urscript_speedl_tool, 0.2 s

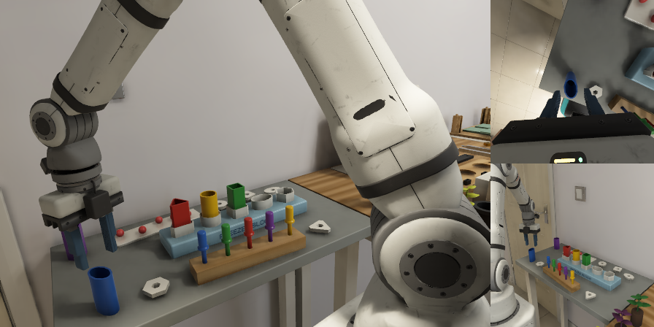R -267 296 480, 1 100 0, 50 -1 86, 45. Base. Camera 409, -2 31 95, 100 6 0

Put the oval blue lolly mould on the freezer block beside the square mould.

speedl(in_tool([0.000, -0.009, 0.041, 0.00, 0.00, 0.00]), a=5)
rq_move(150)
set_base([0.000, 0.000, 0.00])
